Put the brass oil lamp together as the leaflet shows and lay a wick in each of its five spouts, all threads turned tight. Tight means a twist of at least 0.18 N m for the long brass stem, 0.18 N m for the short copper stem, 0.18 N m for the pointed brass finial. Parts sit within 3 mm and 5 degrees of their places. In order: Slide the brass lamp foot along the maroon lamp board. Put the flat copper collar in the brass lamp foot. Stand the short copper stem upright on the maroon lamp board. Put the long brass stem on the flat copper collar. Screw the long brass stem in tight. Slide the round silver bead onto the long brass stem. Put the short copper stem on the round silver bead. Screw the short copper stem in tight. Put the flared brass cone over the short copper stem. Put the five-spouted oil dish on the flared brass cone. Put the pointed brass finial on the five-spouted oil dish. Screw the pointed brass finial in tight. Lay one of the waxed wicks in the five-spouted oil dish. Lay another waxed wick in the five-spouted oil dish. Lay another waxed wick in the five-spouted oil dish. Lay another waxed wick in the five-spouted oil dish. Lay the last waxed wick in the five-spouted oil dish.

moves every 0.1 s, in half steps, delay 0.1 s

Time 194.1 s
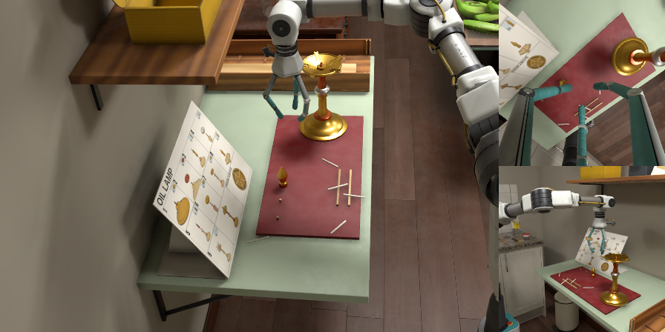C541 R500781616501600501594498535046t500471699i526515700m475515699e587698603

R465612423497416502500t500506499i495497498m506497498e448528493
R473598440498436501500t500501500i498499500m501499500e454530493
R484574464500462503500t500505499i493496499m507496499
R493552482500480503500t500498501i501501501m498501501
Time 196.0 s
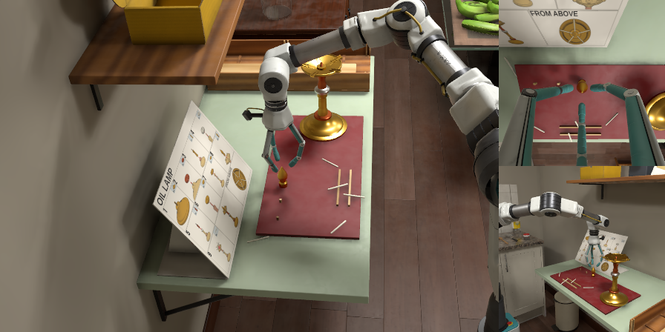C541 R493806602500600500562500578041t500473700i523513699m477513699e578702602

R503540500
R502548499
R503548498e481512495
R503538498e482504494
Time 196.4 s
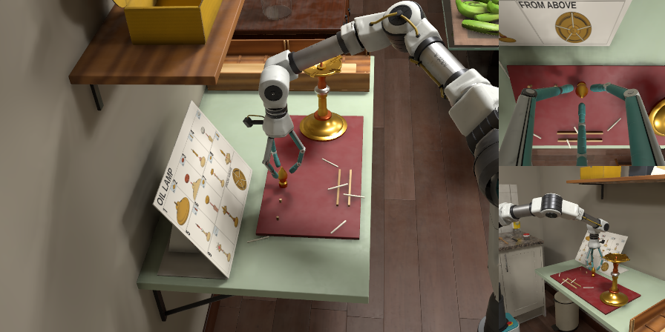C541 R493814602500600500562499578041t500473700i523513699m477513699e575704601

R503522498e486504496
Re493504498
hold
hold
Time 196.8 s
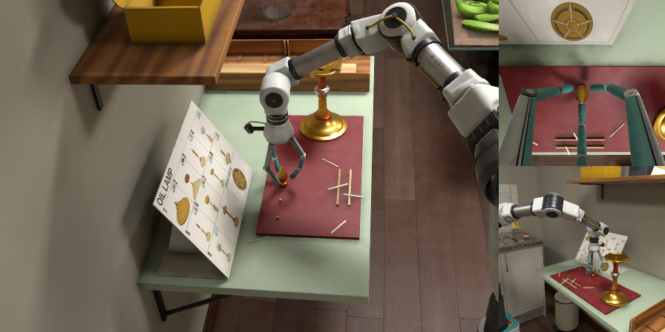C541 R493817602500600500562500578041t500473700i523513699m477513699e574704600

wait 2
Rt500503500i498499500m502499500
Rt500509500i493496500m507496500
Rt500513500i490494500m510494500
Rt500511500i490494500m510494500
Rt500502500i499500500m501500500
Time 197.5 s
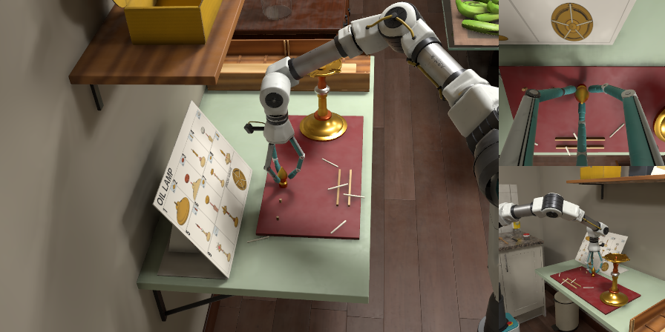C541 R493817602500600500562500578026t500481700i517510700m483510700e574704600

Rt500507497i492495497m508495497
Rt500513494i484491493m516491493
Rt500518493i478487491m522487491
Ri479488491
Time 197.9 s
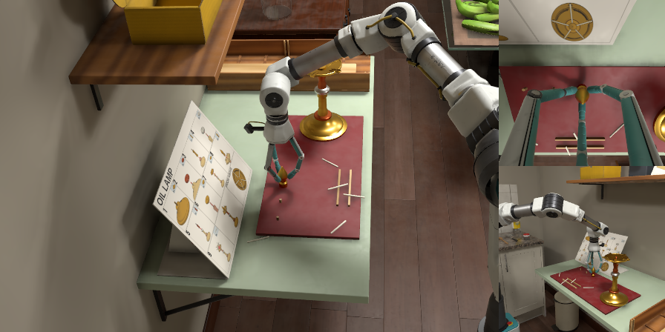C541 R493817602500600500562500578024t500484699i516509699m483510699e574704600

Rt500515495
hold
Rm521487491
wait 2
R502482499
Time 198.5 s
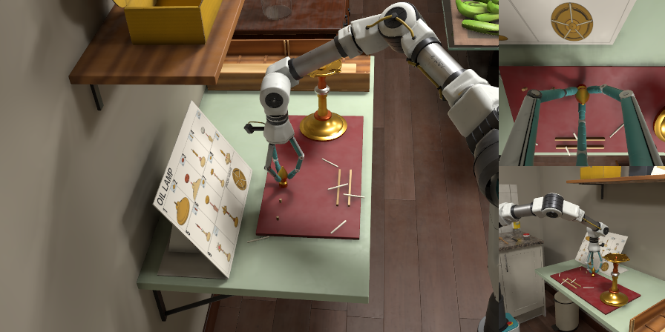C541 R493817602500600500562500578023t500484699i516509699m483510699e574704600

R503466500
R508434507500496500500
R515408519500490500500
R526384543500478500500i479490491
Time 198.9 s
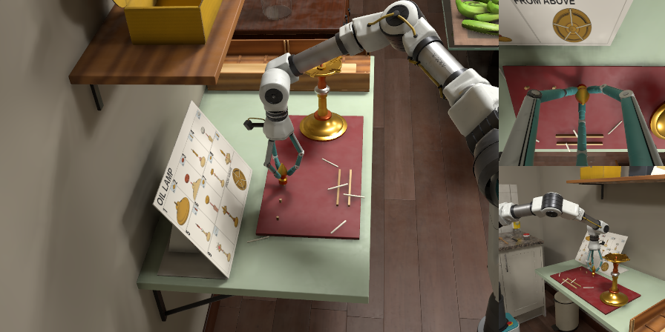C541 R493811603500600500561500579023t500484699i516509699m483510699e577701601

R541372567500466500500
R550368585500456500500
R554366593500452500500
R555366594500452497500
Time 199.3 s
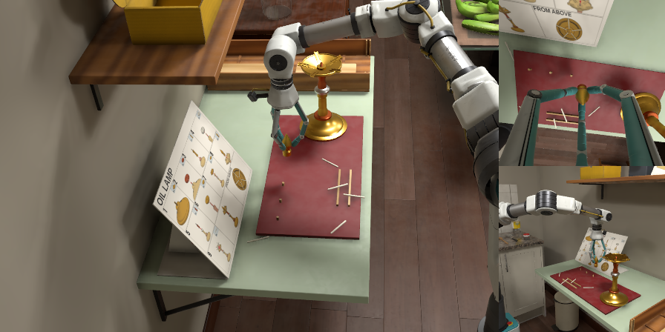C541 R499789615499600500544500590023t500484699i515509699m483510699e590700604

R555366594500452497500
R555366594502452499500e518488501
R556368596502452499500m522489491e508482497
R559372599502450499500
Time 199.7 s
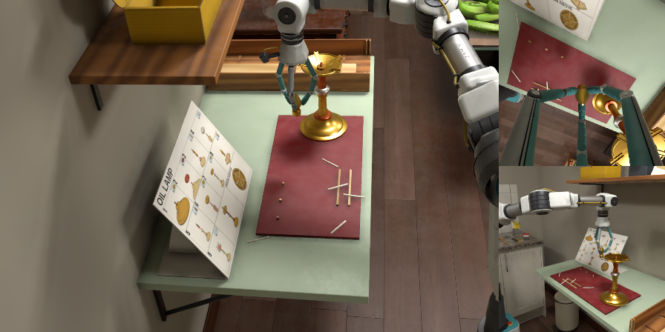C541 R508767632499600499516501599023t500484699i515509699m483510699e596698605

R561380605503448498500
R565400614503446498500
R569430619503448498500
R566474611502454499500
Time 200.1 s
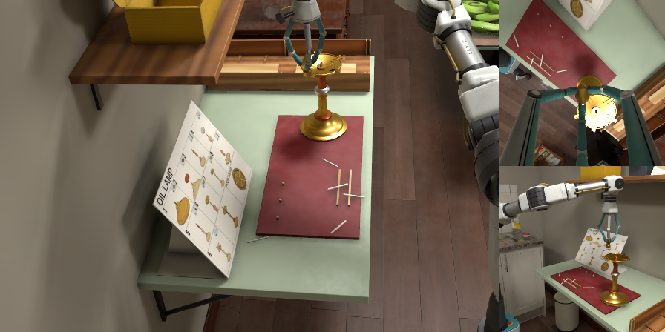C541 R519748652499600499485501599023t500484699i515509699m483510699e593693603

R556514593502464499500
R537534560503476500500
R521536529
R509522505
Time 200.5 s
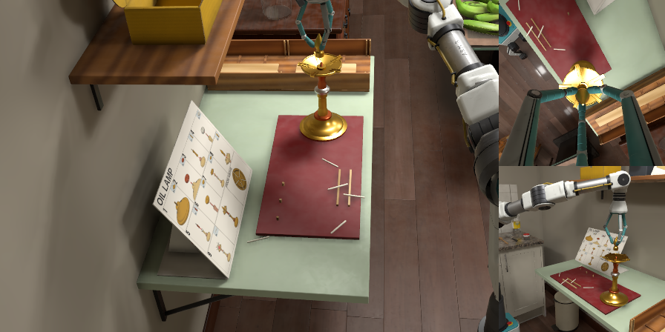C541 R527750667499600499466501594023t500484699i515510699m483510699e590695603

hold
R504498492502500499500t500514496i478490492m522487491
hold
hold
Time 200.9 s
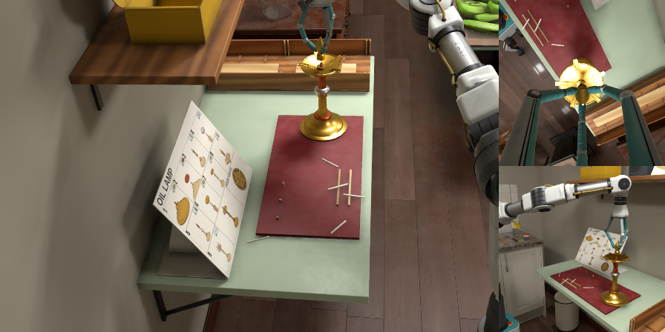C541 R528753668500600500465500594023t500484699i515510699m483510699e590695603

hold
hold
Rm523489491
R505496491
R507496489
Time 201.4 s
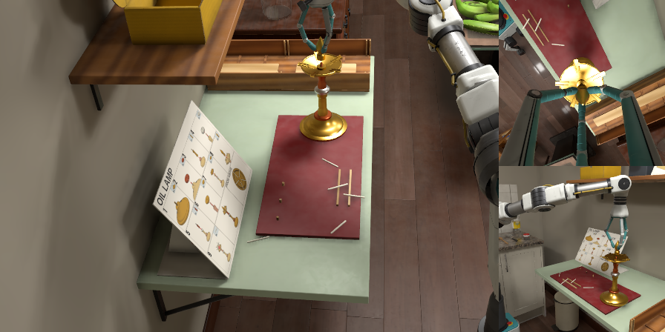C541 R528753668500600500465500594023t500484699i515510699m483510699e590695603

hold
hold
hold
R505504491504500499500
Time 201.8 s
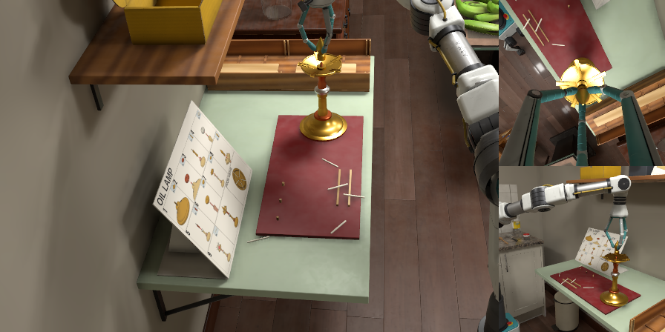C541 R528753668500600500465500594023t500484699i515510699m483510699e591695603

R504510489507500499500
R504516486507500499500
R504518489506500501500
R504516492
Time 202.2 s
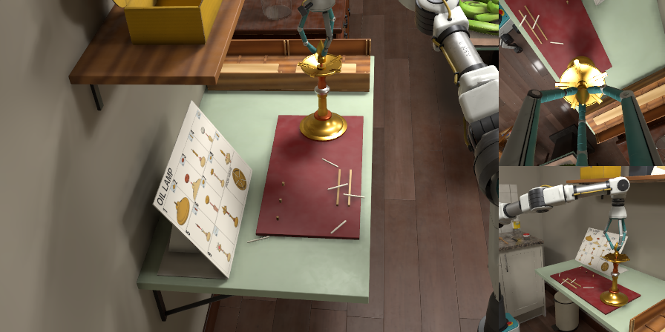C541 R528756667501600504465497593023t500484699i515510699m483510699e595697604

R505514493
hold
Rt500513496i478491491m523488490
hold
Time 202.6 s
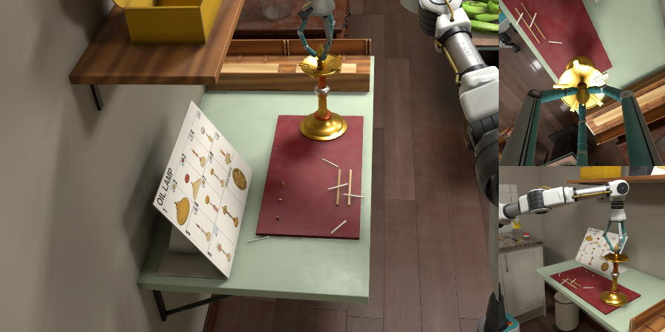C541 R528758667500600504465496593023t500484699i516510699m483511699e596698605

hold
R505498493500516500500
R505498493501536502500
R505498493501576504500
R505498493501612504500e490508500
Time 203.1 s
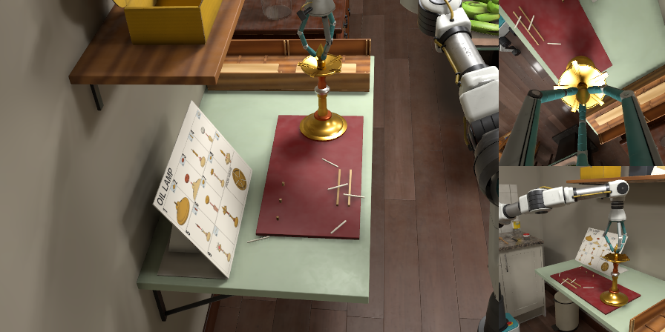C541 R528758667501600505477496597023t500485699i516510699m484511699e596697605

R506498495499636506500
R505498493501644507500t500512497i476492492m522485490
R506498495501646507500
R506498495502646506500
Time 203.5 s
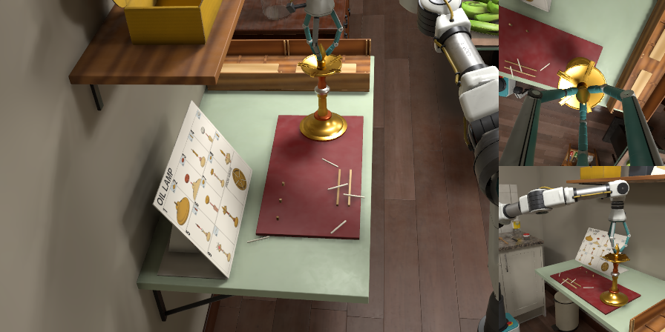C541 R528758667500600504553496585023t500484699i517510699m485512699e596698605

R506498495501646504500
R507498492501648504500t500513496i474492491m519485491
R507498492501648507500e493508501
R507498492501648507500
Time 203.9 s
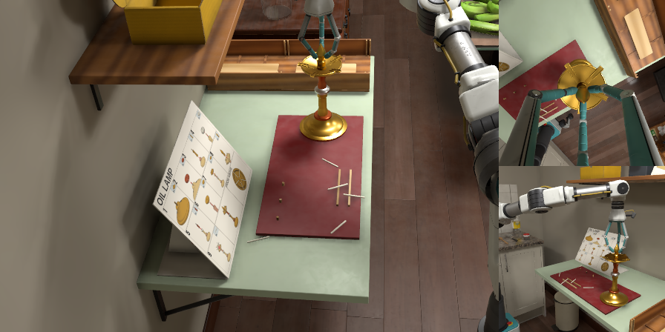C541 R527758667501600504599499513023t500483699i517510699m486511698e595697605

R508498491501646507500
R508498491499646506500
R505498491499646506500
R505498491499648506500
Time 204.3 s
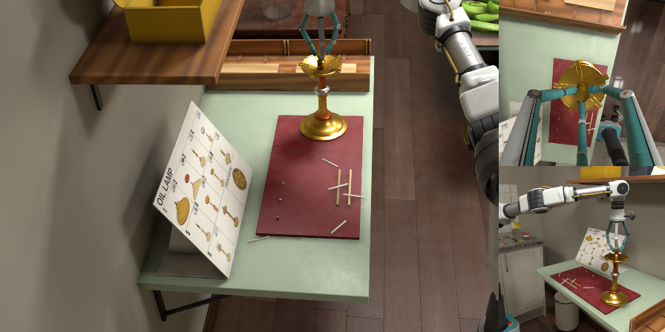C541 R528758667500600504573503432023t500482700i516509699m485509698e596697605

R505498491502648506500t500516495i476494491m519488492
R505498491502648506500e491508502
R505498491501646507500
R505498491499646508500i478493492
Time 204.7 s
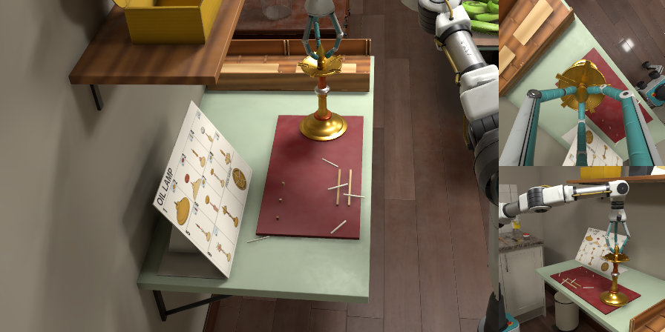C541 R528758667501600505493505400023t500482700i514509699m484508698e596696605

R505496491501646507500
R504496492499646506500i480492493m522489492
R504498492499646506500
R504498492501648507500i481491493
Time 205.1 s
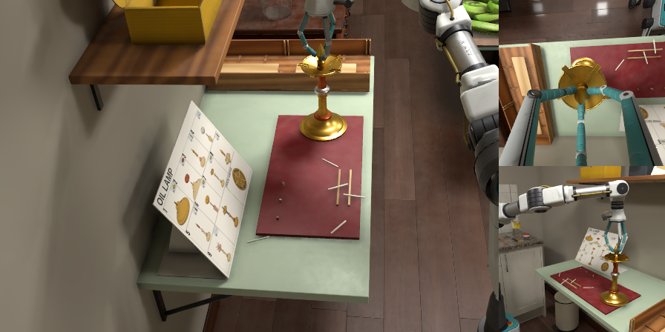C541 R528758667501600505419503441023t500482699i513510698m483509699e595695604

R504498492501648507500
R504498492501644507500e492508499
R504498492501624507500i481489493m523489491e491508502
R504498492501600504500e493510501
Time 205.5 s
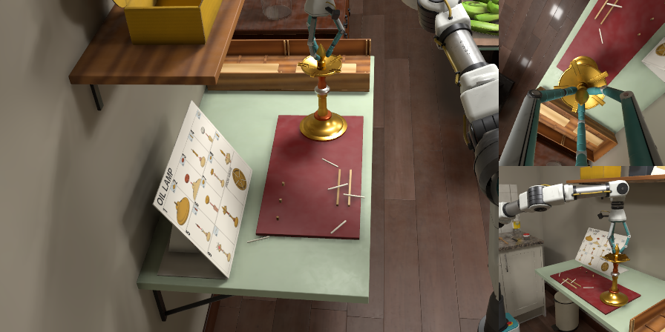C541 R528758667501600504403500524023t500483699i514511698m483509699e595695604

R505496493501562504500
hold
hold
Rt500513496i480488492m522487491
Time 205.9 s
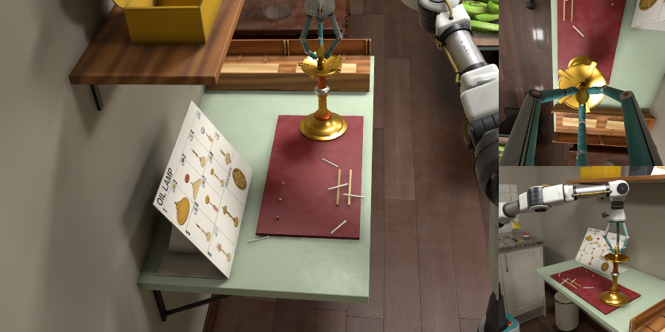C541 R528758667500600504418498557023t500484699i515511699m484510699e596695604

hold
R504498492t500510497i485491494m517490493
R504498492500498500500t500504499i495497498m506497498
R504498492500492500500t500499500i500501500m500501500
R505498493500474497500i501501500m499501500
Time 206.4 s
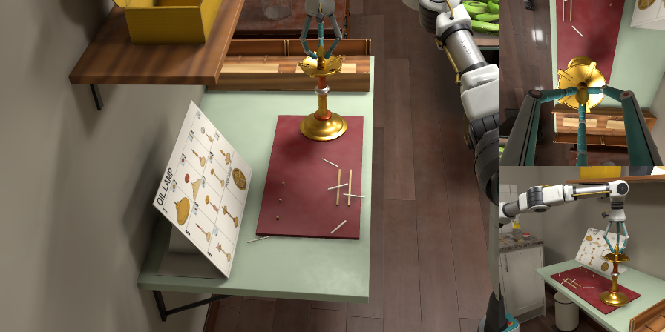C541 R528758667500600504417498556025t500483699i515511699m482511699e596695604

R503498495500448497500t500498500i502501500m499501500
R503498495499414496500t500498500i503501500m499501500
R503498495499388496500t500493500i505502500m496502500
R505496493501370494500i505501500
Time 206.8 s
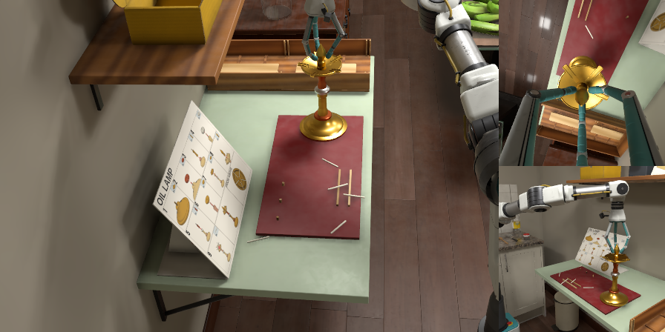C541 R528758667501600504401500515032t500479699i518513699m480513699e595695604

R505496493501364494500m498501500
R505496493501362494500m500499500
R505498496499362493500m501499500
R505498496499362493500e486514501
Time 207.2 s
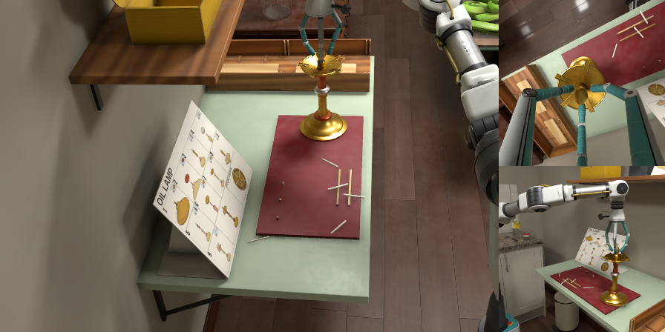C541 R528758667500600505422503438038t500475699i522513699m478513699e596695604

R503496495499362493500
R505496493499362493500
R505496493498360494500
R505496493499360496500
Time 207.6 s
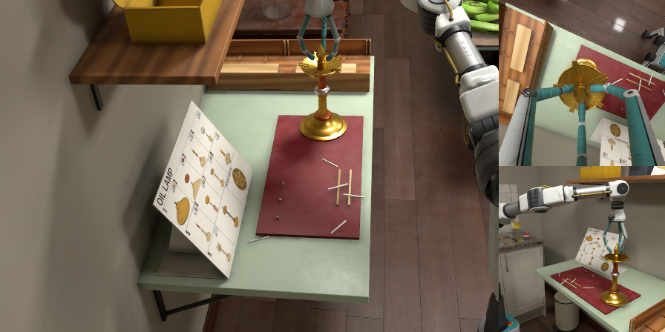C541 R528758667501600504493504400038t500475699i522513699m478513699e595696604

R503496495499360496500
R505496496501362494500
R505496496501362494500
R505496493501362494500
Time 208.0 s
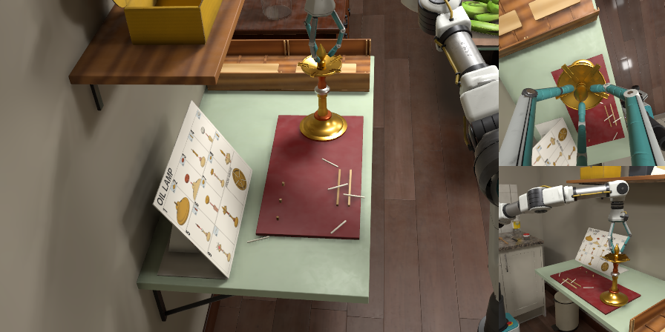C541 R528758667501600504570503428038t500475699i522513699m478513699e596696604

R505498493499362493500e491512502
R505498493499362493500
R503498495499362493500
R505498496498362494500
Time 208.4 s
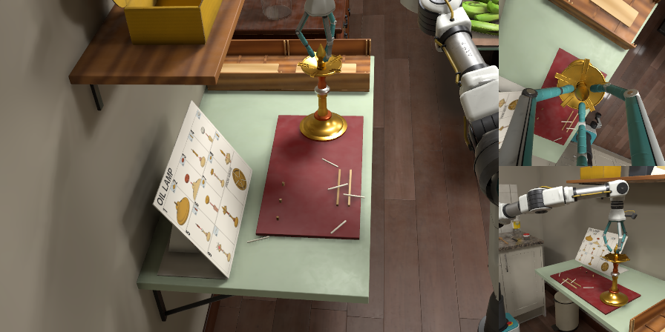C541 R528758667501600505600499503038t500475699i522513699m478513699e596697605

R503496495499360496500
R505496493499360496500
R505496493501360494500
R505496493499362493500
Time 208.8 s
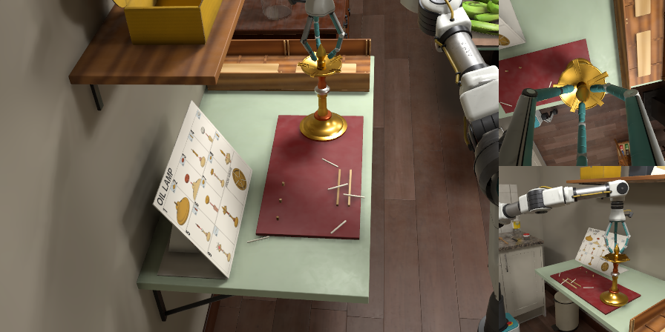C541 R528758667500600505564496576038t500475699i522513699m478513699e596697605

R503496495499362493500e489510499
R503498495499362493500
R505498496498364494500
R506496495499380496500
